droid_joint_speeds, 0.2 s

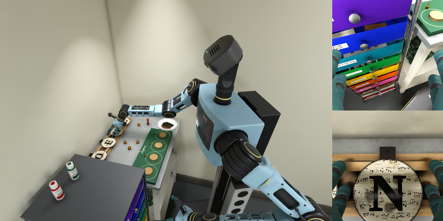R joints 25 29 0 57 22 -56 98, 586 -508 37, 46 -19 -87, -39 -92 0, 104, tips 19 -60 131, 19 60 131, -19 60 131, -19 -60 131. L joints -59 26 8 135 75 -31 24, 296 179 112, 63 -58 -52, -68 -74 -1, 112, tips 19 66 131, 19 -66 131, -19 -66 131, -19 66 131. Torso joints 792. Base. Camera 362 591 939, -12 -81 -57, -99 14 0

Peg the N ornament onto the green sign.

[-0.01, 0.00, 0.01, 0.01, 0.01, 0.00, 0.00, 0.07, 0.000, 0.000, 0.000, 0.000, 0.000, 0.000, 0.000, 0.000, 0.000, 0.000, 0.000, 0.000, -0.01, 0.00, 0.00, 0.00, 0.00, 0.00, -0.01, 0.00, 0.000, 0.000, 0.000, 0.000, 0.000, 0.000, 0.000, 0.000, 0.000, 0.000, 0.000, 0.000, 0.000, 0.000, 0.000, 0.00]
